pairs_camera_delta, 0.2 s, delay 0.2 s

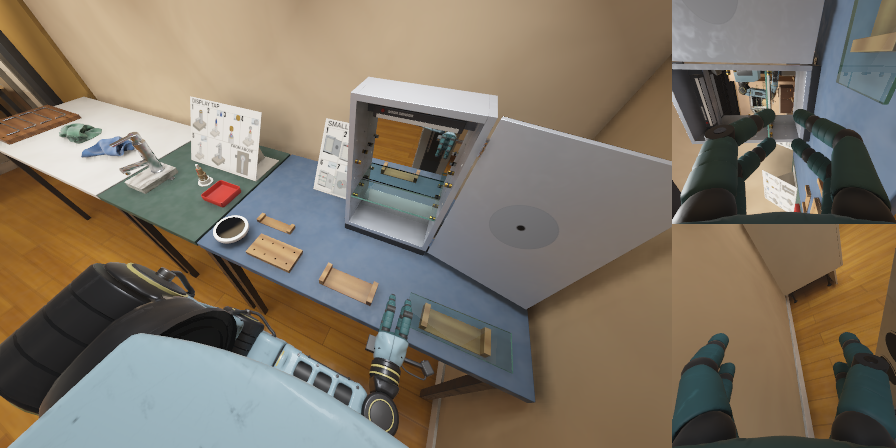R 144 795 454, -25 93 -27, -77 -3 63, 112, tips 19 -66 131, 19 66 131, -19 66 131, -19 -66 131. L 153 201 551, 36 -67 65, -1 69 72, 18, tips 19 17 131, 19 -17 131, -19 -17 131, -19 16 130. Base. Camera 1479, 0 -65 -76

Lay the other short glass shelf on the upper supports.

R: position x=+0 y=+0 z=+0 rotation rx=-0.1 ry=+0.0 rz=+0.0 index index_x=+0 index_y=+0 index_z=+0 middle middle_x=+0 middle_y=+0 middle_z=+0 | L: position x=+72 y=+77 z=-19 rotation rx=-7.3 ry=+3.2 rz=+11.8 grip=-1 thumb thumb_x=+0 thumb_y=+0 thumb_z=+0 index index_x=+0 index_y=+0 index_z=+0 middle middle_x=+0 middle_y=+0 middle_z=+0 ring ring_x=+0 ring_y=+0 ring_z=+0
